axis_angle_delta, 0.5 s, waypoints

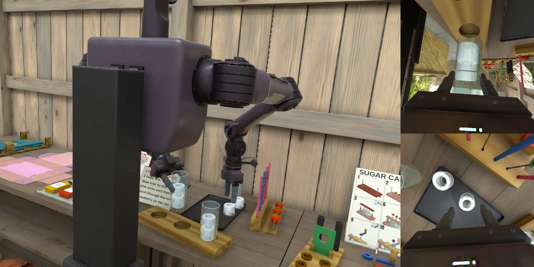R 509 -76 82, 0 1 -100, -71 -70 -1, 62. L 277 29 168, -31 -80 -51, 92 -38 4, 58. Base. Camera -614 -506 570, 87 46 -19, 48 -88 7

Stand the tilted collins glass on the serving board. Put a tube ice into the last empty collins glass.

right position: 0.0 0.0 0.1; rotation: -0.18 -0.98 -0.07 0.2
left position: -1.1 -2.8 -3.7; rotation: 0.11 0.96 -0.25 2.3; gripper: 4.7
base: 0.0 0.0 0.0
